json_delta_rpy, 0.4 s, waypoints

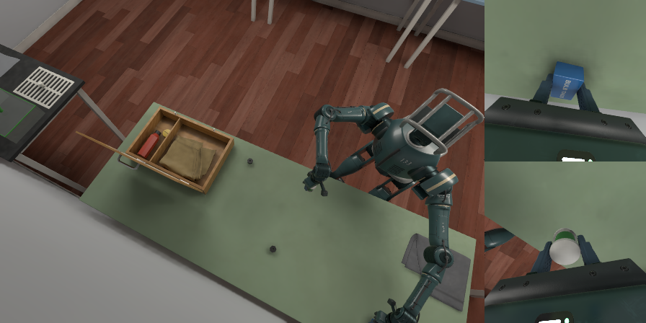R 522 -81 980, 0 0 -100, 100 0 0, 47. L 598 621 820, 37 18 -91, -46 89 -1, 44. Base. Camera 1017 121 2235, -18 -36 -91, -88 48 -1

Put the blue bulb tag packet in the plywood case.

{"right": {"position": {"x": 0.0, "y": 0.0, "z": 0.2}, "grip": 0.41}, "left": {"position": {"x": -4.7, "y": -2.8, "z": 26.0}, "rotation": {"roll": -0.1, "pitch": 0.0, "yaw": 0.0}, "grip": 0.38}, "base": {"forward": 0.1, "left": 0.0, "turn_left": 0.0}}
